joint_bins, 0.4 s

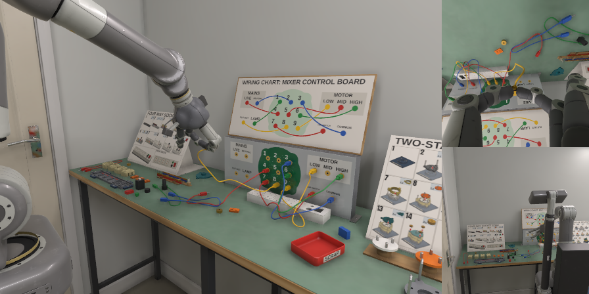R joints 6 -2 8 119 -1 36 -103, 601 40 219, 54 9 -84, -2 100 9, 4, tips 0 -15 159, 30 110 169, 0 12 161, -30 126 155. Torso joints 669. Base. Camera 47 -651 416, 65 73 -22, 75 -66 -1

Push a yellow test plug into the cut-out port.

110 164 138 109 103 107 167 0 128 128 128 128 128 128 128 128 128 128 128 128 128 128 128 128
